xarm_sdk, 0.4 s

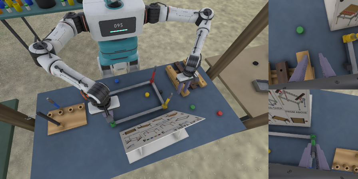R 563 -150 192, 0 0 -100, 5 -100 0, 15. L 462 373 71, 20 2 -98, 8 -100 0, 40. Base. Camera 806 -91 854, -48 15 -86, 25 97 3
right.set_servo_cartesian([563.0, -150.0, 192.1, 179.9, 0.2, 2.6])
right.set_gripper_position(102)
left.set_servo_cartesian([462.4, 373.3, 70.8, 180.0, -11.7, 4.4])
left.set_gripper_position(266)
base.move(0.0, 0.0, 0.0)

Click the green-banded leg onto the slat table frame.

right.set_servo_cartesian([563.1, -149.6, 183.3, 180.0, 0.2, 2.6])
right.set_gripper_position(0)
left.set_servo_cartesian([462.3, 373.4, 70.4, 179.9, -11.7, 4.4])
base.move(-0.1, 0.0, 0.0)
